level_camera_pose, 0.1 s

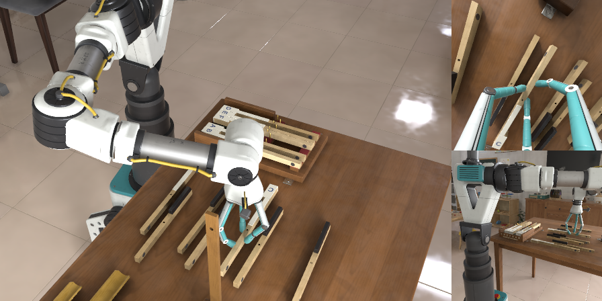R 25 995 831, 0 100 0, -87 0 48, 28, tips 0 -7 199, 24 13 200, -23 14 200. Base. Camera 1764, -1 66 75, 100 2 0
R506749458500600500413500548028t500500500i500500500m500500500 B500500500

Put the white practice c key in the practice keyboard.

R507737461500600500410500545013t500509497i500493499m499495500
